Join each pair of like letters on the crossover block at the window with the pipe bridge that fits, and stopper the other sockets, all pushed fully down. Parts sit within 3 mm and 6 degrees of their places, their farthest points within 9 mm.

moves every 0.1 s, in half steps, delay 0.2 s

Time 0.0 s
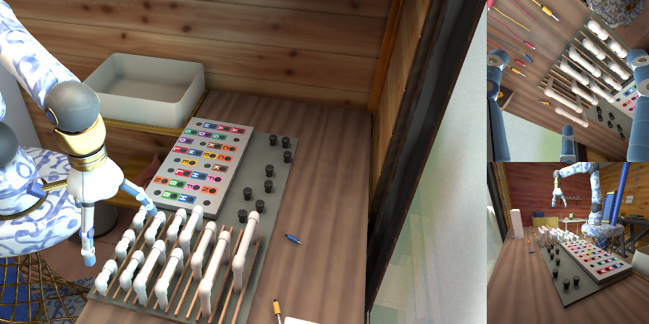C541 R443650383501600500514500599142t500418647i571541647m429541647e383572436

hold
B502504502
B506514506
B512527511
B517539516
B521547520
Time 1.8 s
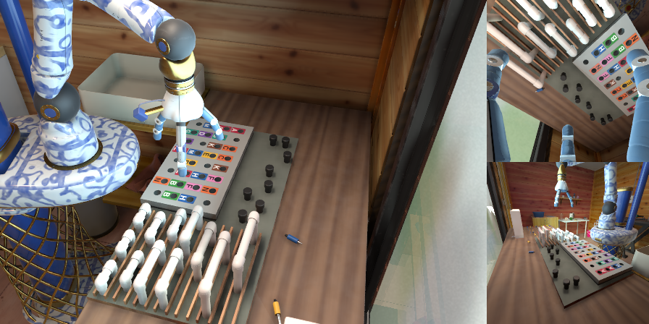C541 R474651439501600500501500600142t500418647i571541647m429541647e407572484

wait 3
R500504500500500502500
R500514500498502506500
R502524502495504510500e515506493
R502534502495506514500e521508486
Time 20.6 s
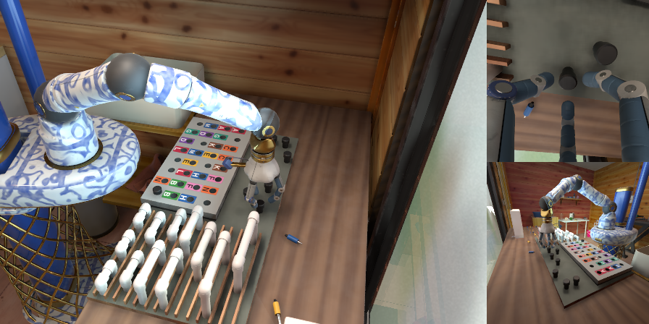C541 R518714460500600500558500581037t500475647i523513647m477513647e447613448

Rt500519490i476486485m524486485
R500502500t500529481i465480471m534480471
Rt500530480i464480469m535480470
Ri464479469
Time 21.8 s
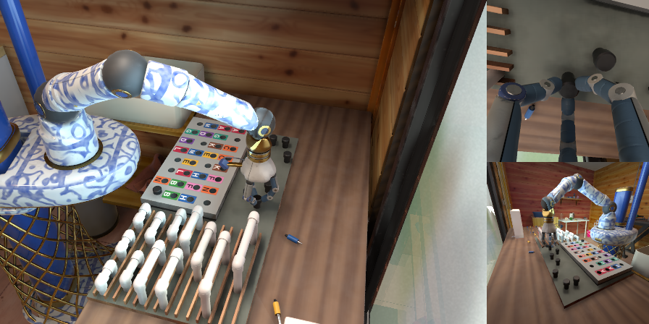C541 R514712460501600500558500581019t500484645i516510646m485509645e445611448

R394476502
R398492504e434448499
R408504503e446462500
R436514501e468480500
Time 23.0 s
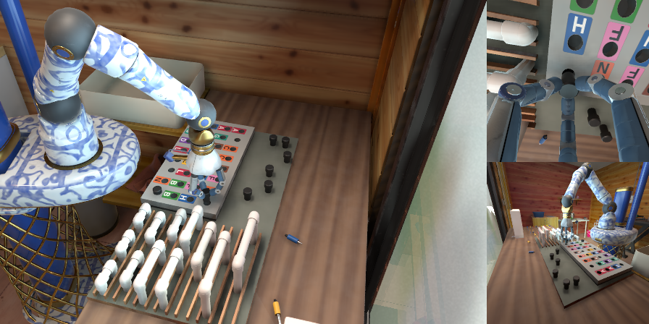C541 R480709462500600500558500581019t500484645i516510646m485509645e423590448

R500516500i465478469
R500520498
R500526500
R500532500
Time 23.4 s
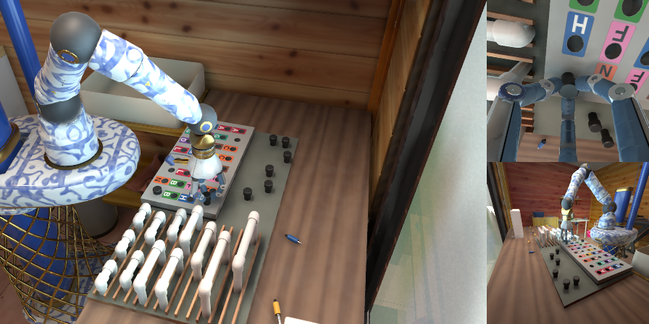C541 R481712462500600500558500581019t500484645i516509646m485509645e425592448

R500532500
R500522500
Ri464480470
hold
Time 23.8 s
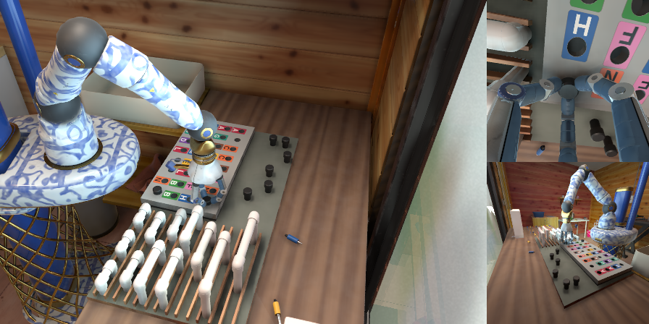C541 R481716462500600500558500581018t500483645i516509645m485508645e428594447

hold
R500508500t500516492i480488488m520488488
R500502500t500499500i500499500m501500500
R500502500i501500500m499500500
Rt500499500i501500500m499501500
Rt500499500i501500500m499501500
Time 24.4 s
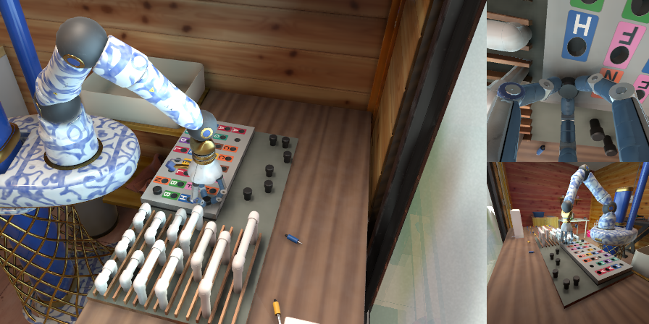C541 R481716462500600500558500581020t500482645i516509645m485509645e427594447

Rt500498500i501501500m499501500
Rt500497500i502501500m498501500
hold
R500496502m498501500
R504480504t500492501i507504501m492504501
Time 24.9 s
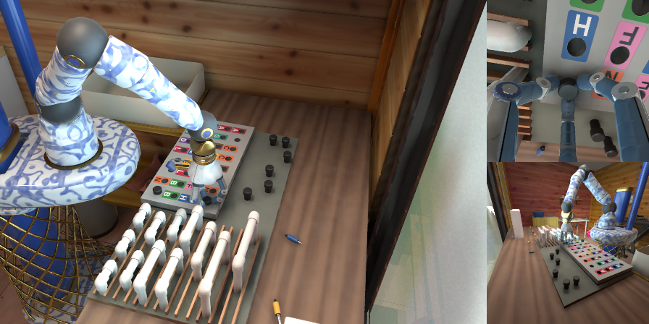C541 R481717462500600500558500581026t500479645i519511646m482510646e428594447

R514462505t500491501i508505501m491505501
R541450515t500492501
R566448525t500495500
R583462532t500498500
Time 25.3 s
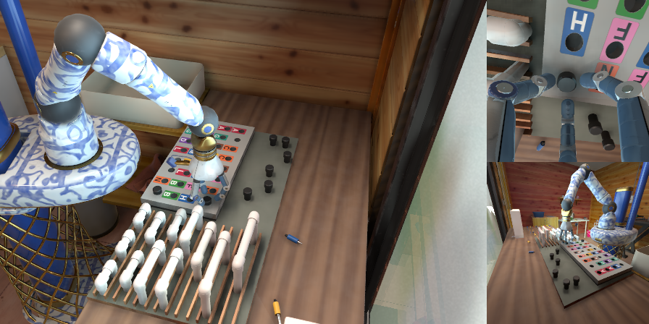C541 R482712462500600500559500581039t500472646i524514646m476513646e426592448

R587484533m499501500e553536508
R583510532e561548507
R570528527e559548509
R545534517e543538507
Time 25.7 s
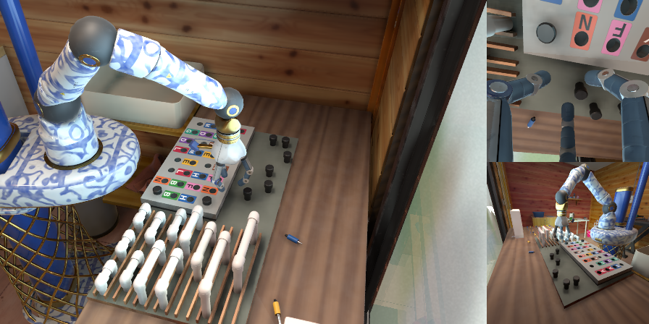C541 R499704469500600500558500581048t500468646i528516647m472516647e434596451

R521530508
R506518504
hold
R500500498
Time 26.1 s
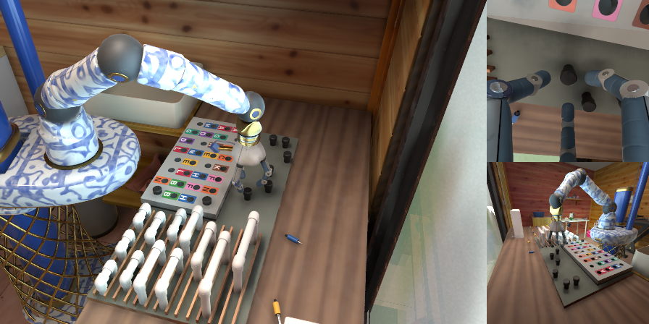C541 R509711473500600500558500581048t500468646i528516647m472516647e444605452

hold
hold
hold
R500514500t500505500i495497500m505497500
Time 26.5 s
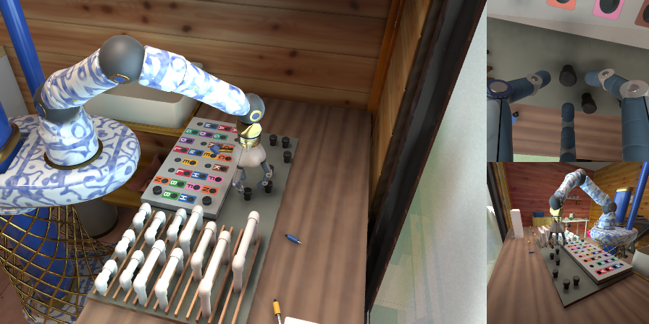C541 R509711473500600500558500581048t500468646i528516647m472516647e444605452

R500528500t500511500i490494500m510494500
R500530500t500512500i489494500m510494500
R498524500t500512500i489494500m511494500
R498514500t500504499i494496498m506496498
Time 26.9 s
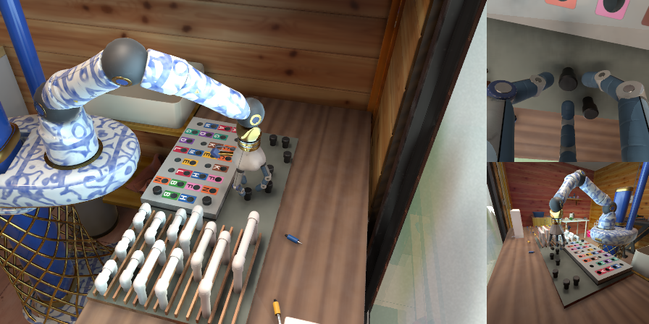C541 R509715473500600500559500581035t500475647i522513647m477513647e445607452

Rt500514494i481489490m519489490
Rt500524485i469482476m530482477
Rt500531480i463479468m537480469
hold
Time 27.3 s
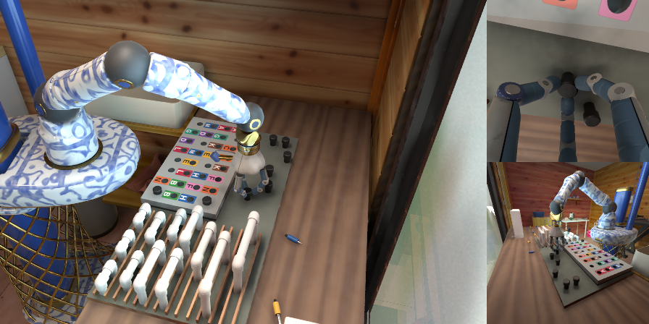C541 R509718473500600500559500581020t500482646i516509646m484509646e446608452

Rt500529481
Rt500528482
hold
R500496500
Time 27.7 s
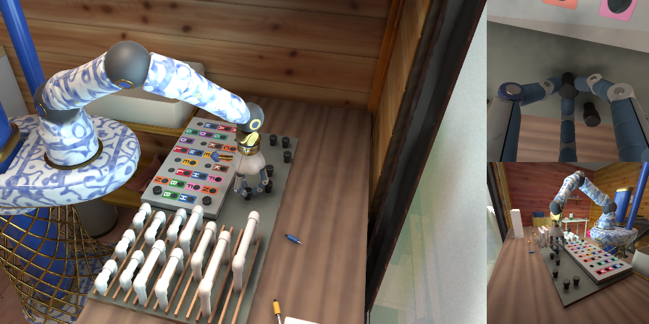C541 R509718473500600500558500581018t500483645i515509646m484509645e446608452

R494480504
R483462511
R462450525
R441448539500502500500
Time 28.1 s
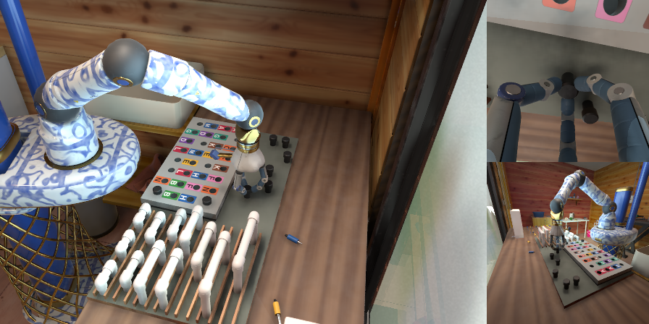C541 R508715473500600500558500581019t500483645i515509646m484509645e445607452

R425456546
R420466550
R418474553e452452524
R416480555
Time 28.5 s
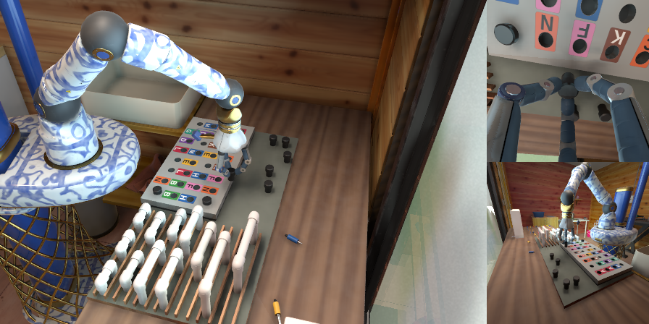C541 R495705482501600499559500581019t500483645i515509646m484509645e436595456

R416488555
R416494557
R414500557
R416506555
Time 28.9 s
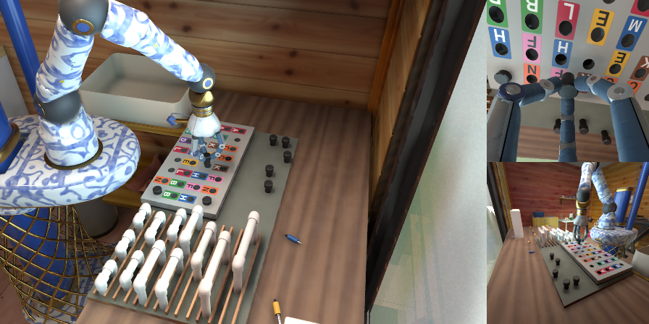C541 R477701494501600499559500581018t500483645i515509646m484509645e426584463

R424518550
R433528543
R454530530
R477526516
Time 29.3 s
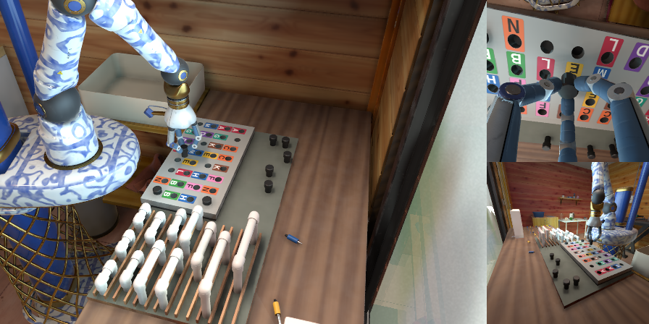C541 R460704505501600499559500581018t500483645i515509646m484509645e419578473

R492516507
hold
hold
hold
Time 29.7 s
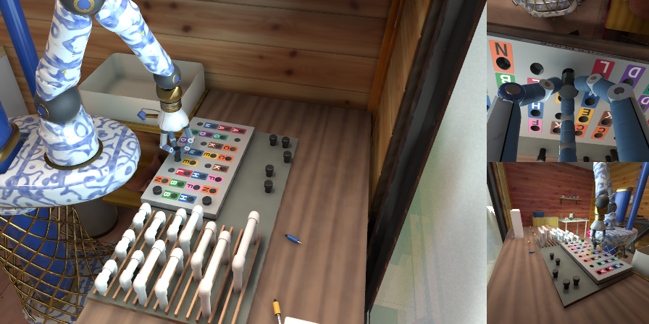C541 R455709509501600500559500581018t500483645i515509646m484509645e422579476

R500506500
R498512502
R498516502
R500516500
R500520500
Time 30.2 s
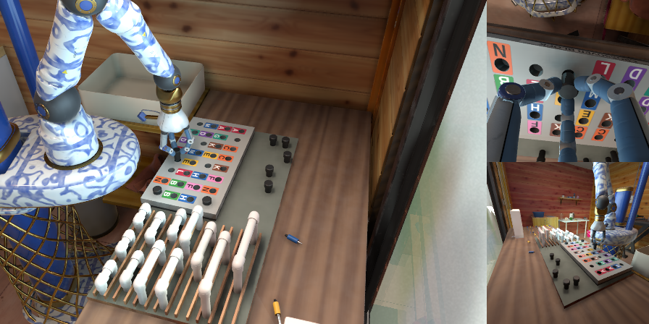C541 R455710509500600500559500581018t500483645i515509646m484509645e423580476

R500526500
R500530500
R500532500
R500522500
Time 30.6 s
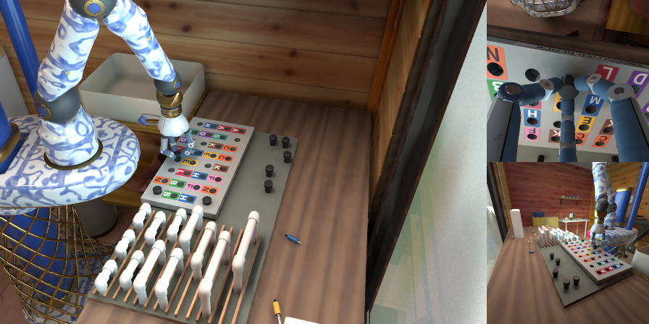C541 R455714509501600500559500581018t500484645i515509645m484509645e427581478

hold
hold
R500506500t500522487i471484479m529484479e508506493
R500502500t500508497i489494495m511494495
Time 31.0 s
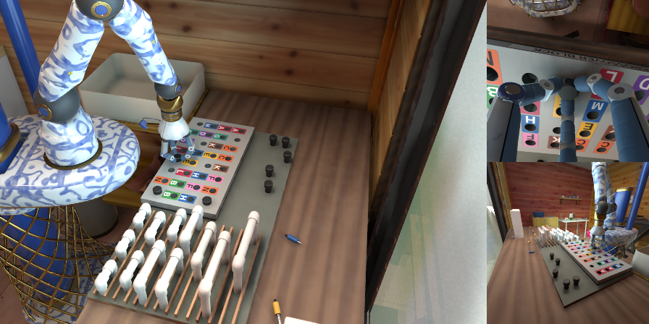C541 R455717509501600500559500581018t500484644i515509645m484509645e430583479

R500502500t500499500i500500501m500500501
Rt500499500i501500500m499500500
Rt500499500i501500500m499501500
Rt500498499i501501499m499501499
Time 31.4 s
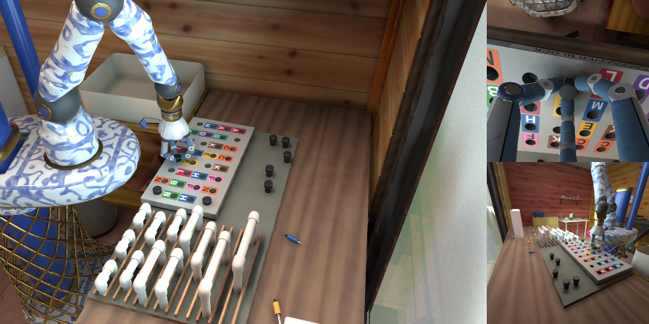C541 R455716509501600500559500581021t500482645i516509646m483509646e430583478

Rt500497499i502502499m498501499
Rm498501499
R502496500t500498500
R512480497t500491502i508504501m493505501
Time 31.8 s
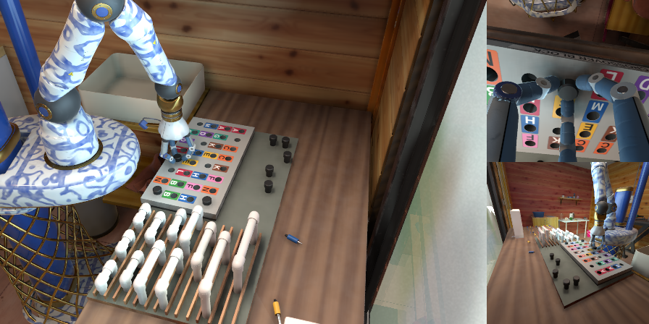C541 R455717509500600500559500581025t500480644i518510645m481510645e430583478

R526464496500502500500t500491502i509505501m492505501
R556456492500504500500t500492501
R585456487500506500500t500496501m496503501
R599466484502506500500
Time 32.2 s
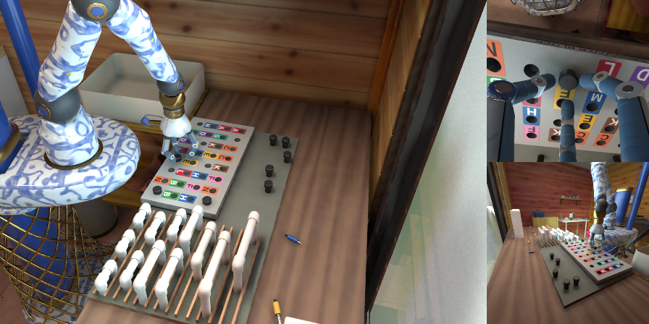C541 R458713508500600500560500580039t500472646i524514646m476514646e428582476

R603478484502506500500
R607486486500508498500t500499500
R607492486498508498500e551544484
R607496484498508498500
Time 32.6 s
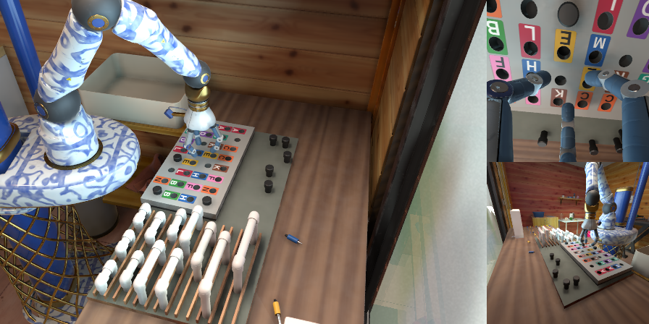C541 R478705505500600501563499578048t500468647i528516646m472516646e431586469

R607500484500508498500
R607504486500508498500
R607510486500508498500
R599520486500506498500
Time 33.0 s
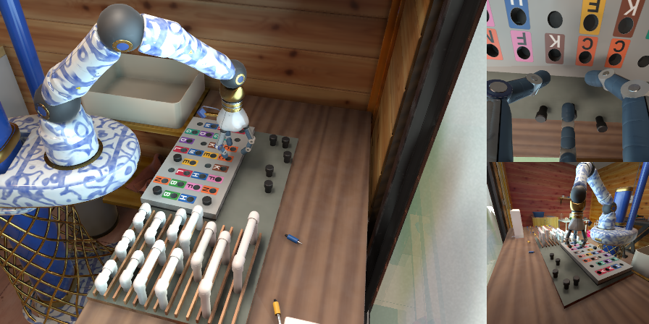C541 R501704502500600500568500574048t500468646i528516646m472516646e443596467

R585528489498506496500
R558530492498504496500
R532528496
R514516499
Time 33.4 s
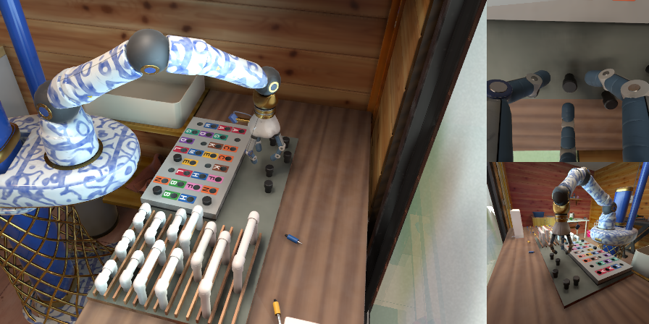C541 R522708498499600500571500570048t500468646i528516646m472516646e455610469

hold
hold
R498500500
R500502500t500502500i498499500m502498500
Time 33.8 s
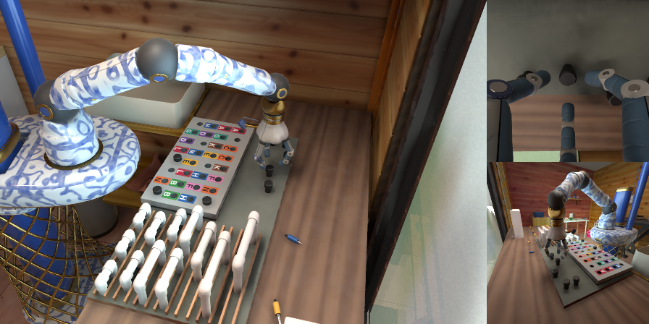C541 R527711498500600500572500570048t500468646i528516646m472516646e458615470

R500514500t500508500i494496500m507496500
R498526500t500512500i491495500m510494500
R498530500t500512500i490495500m510494500
R500526500t500510500i490495500m509494500e508518493
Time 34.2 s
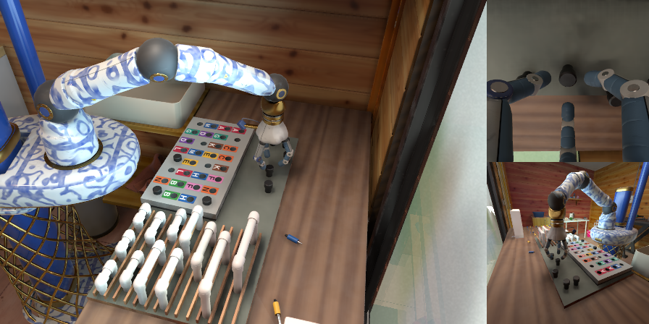C541 R527713498501600500572500570044t500470646i526515646m474515647e458615470

R500514500t500504498i495497498m506497497
Rt500514493i482490490m518489489
Rt500525484i470482477m531483476
Rt500531480i464479469m536480469
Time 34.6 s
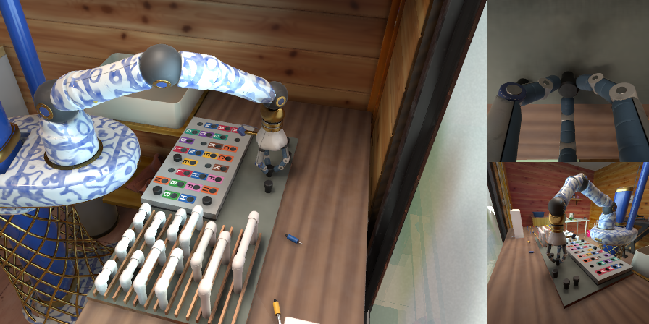C541 R526718498501600500572500570023t500481647i517510647m483509647e459618469

Rm535480471
R500500500i465480470
Rt500528482
Ri465479470
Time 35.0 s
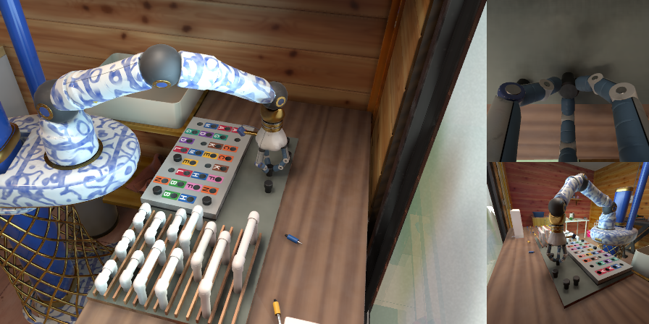C541 R526718498501600500572500570019t500483645i516510645m486509645e459618469

R498496500
R492480507
R485462515
R465450537
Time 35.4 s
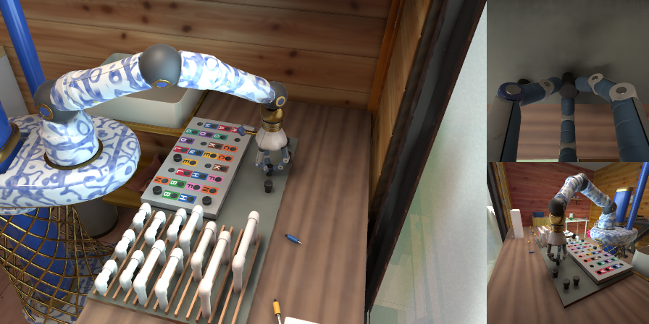C541 R526717498501600500572500570019t500483645i516510645m485508645e459618469

R444448556
R431454568
R427466572
R426476576
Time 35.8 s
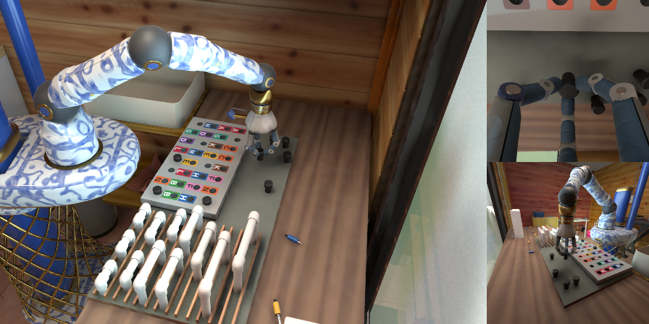C541 R517707507501600500572499570019t500483645i516510645m486508645e454608472

R426482576
R424486576
R424492576e480476532
R426496576
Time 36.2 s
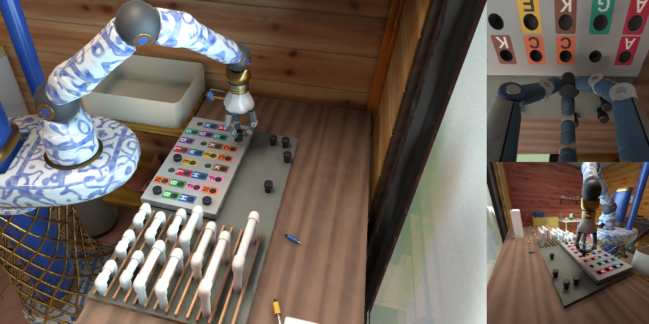C541 R501702524501600500572499570019t500483645i516510645m486508645e448598479

R426498576
R424502578502502502500
R426508576
R431518568
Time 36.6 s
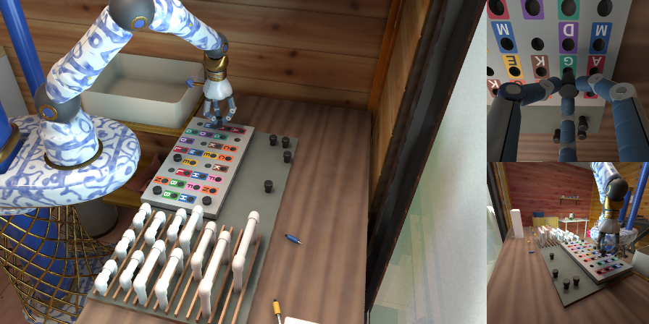C541 R485701541501600500572499570019t500483645i516510645m486508645e443592487

R440526559
R459528541
R480526522
R492516507
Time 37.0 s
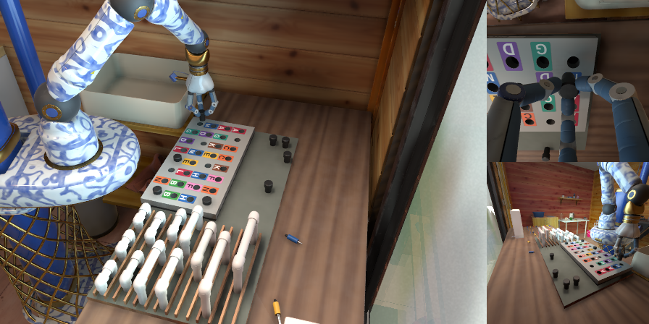C541 R471706555501600500572499569019t500483645i516510645m486508645e442591498

hold
R500500500
hold
R500500500
R500506500
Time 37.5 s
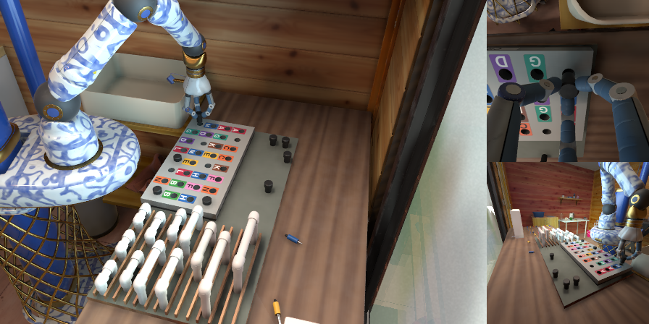C541 R469709557500600501572499569019t500483645i516510645m486508645e443593501

R500512500
R502514500
R502516500
R500522500e514514503
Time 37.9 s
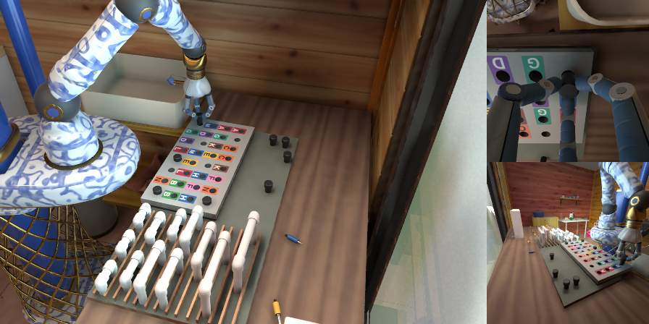C541 R469711557500600501572499569019t500483645i516510645m486508645e443594501

R498526500i465478470m534480473
R500530500
R500534500
hold
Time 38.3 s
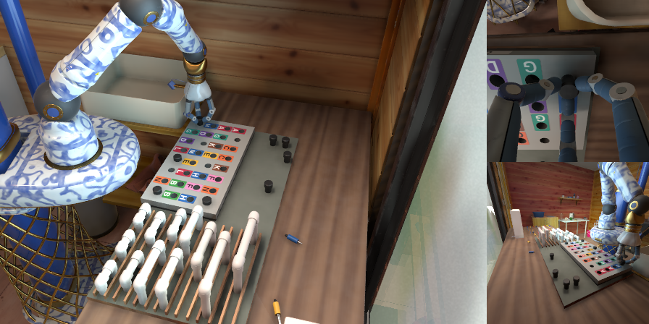C541 R469715557501600501572499569018t500483645i516509645m485508645e446596502

R498514500i465480472m535480471
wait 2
R500508500t500515492i480488488m520488488
R500502500t500499500i500499500m501500500
R500500500i501500500m499500500
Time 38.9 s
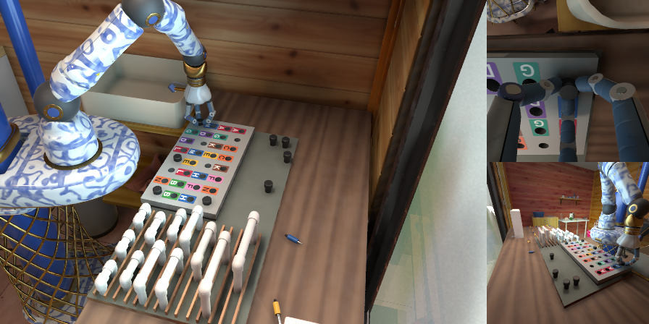C541 R469717557501600501572499569018t500484645i516510645m485509645e447597503

Rt500499500m499501500
Rt500499500i501500500m499501500
Rt500498500i501501500m499501500
Rt500498500i502501500m498501500
R500498498
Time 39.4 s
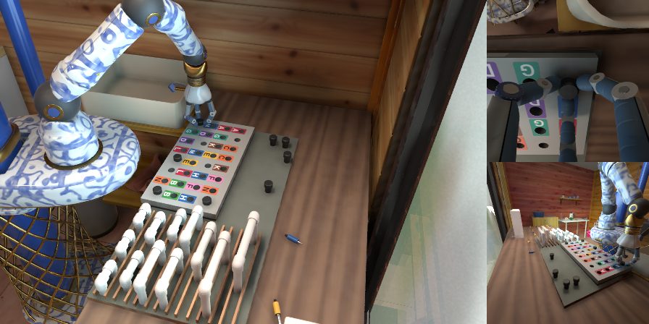C541 R469717557500600501572499569024t500481645i518511645m483510645e446597503

R508482497500502500500t500492500i507504500m492504500
R521466492500506500500t500490501i508504501m491505501
R549458484500516500500t500491501i507504501
R574458476500524500500t500495501m495503501
R586466473500528500500t500497501
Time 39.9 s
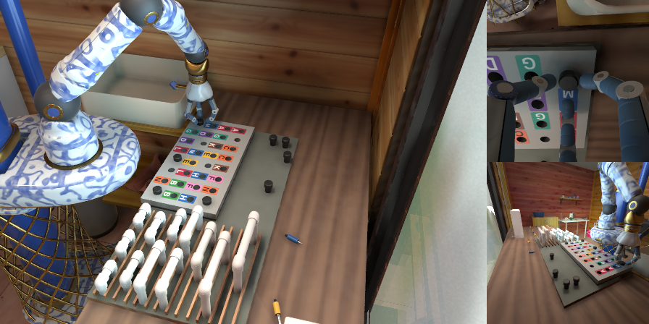C541 R471713556501600501574499568037t500473645i523514645m477513646e445596501

R590476471500528500500
R594484471498530500500i501501500e527528486
R596490468498530498500
R596494470500530498500
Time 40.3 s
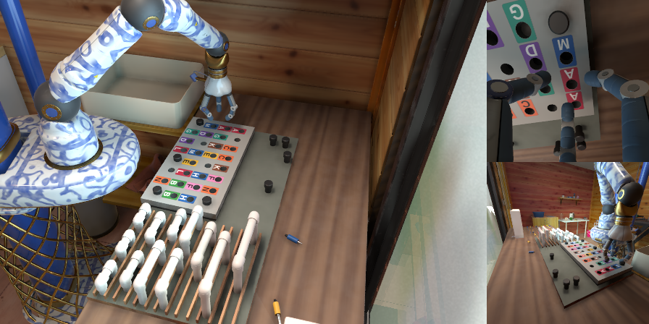C541 R489705551500600501586499552047t500468647i527516646m472516646e448597497

R594498471500530498500
R594504471500530498500
R592512471500530498500
R584520473500528498500
